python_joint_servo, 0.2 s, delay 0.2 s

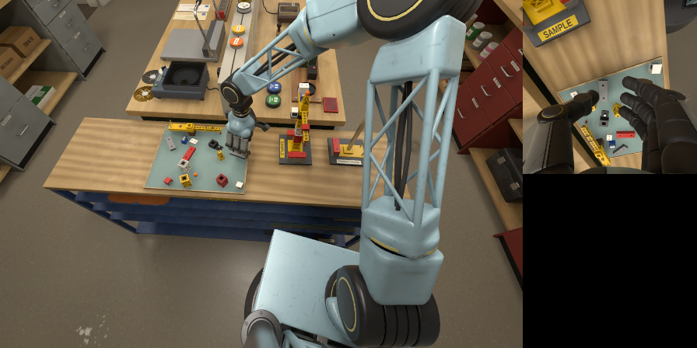R joints -16 40 36 109 -35 42 -97, 514 438 973, 1 1 -100, -98 17 -1, 36, tips 0 -31 176, 30 29 178, 0 29 178, -30 29 178. Torso joints 567. Base. Camera 2 221 1701, 47 13 -87, 28 -96 0
arm.servo_j([-0.283, 0.702, 0.637, 1.900, -0.618, 0.731, -1.689])
arm.gripper.move(0.036)
arm.move_thumb(0.000, -0.031, 0.176)
arm.move_index(0.030, 0.029, 0.178)
arm.move_middle(0.000, 0.029, 0.178)
arm.move_ring(-0.030, 0.029, 0.178)
torso.move(0.567)
base.move(0.000, 0.000, 0.000)

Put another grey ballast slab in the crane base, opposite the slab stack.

arm.servo_j([-0.358, 0.830, 0.580, 1.803, -0.685, 0.713, -1.681])
